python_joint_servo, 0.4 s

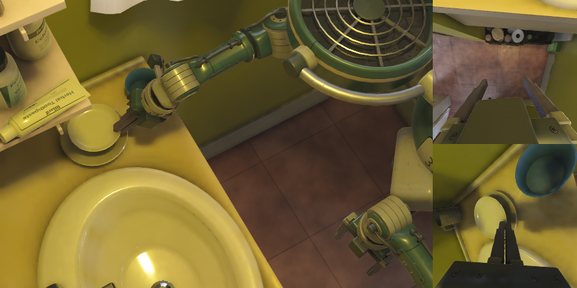R joints 40 56 -33 63 43 -61 -53, 445 -507 875, 43 -32 -84, -67 51 -54, 2. L joints 67 10 -87 108 68 -96 96, 242 -7 878, 0 0 -100, 0 -100 0, 80. Torso joints 567. Camera 718 41 2167, -29 -28 -92, -78 63 5
right.servo_j([0.691, 0.972, -0.583, 1.099, 0.757, -1.062, -0.926])
right.gripper.move(0.002)
left.servo_j([1.164, 0.174, -1.518, 1.885, 1.181, -1.672, 1.681])
left.gripper.move(0.080)
torso.move(0.567)

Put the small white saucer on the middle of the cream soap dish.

right.servo_j([0.750, 0.919, -0.595, 0.961, 0.760, -1.002, -1.031])
right.gripper.move(0.000)
left.servo_j([1.164, 0.174, -1.517, 1.883, 1.182, -1.672, 1.679])
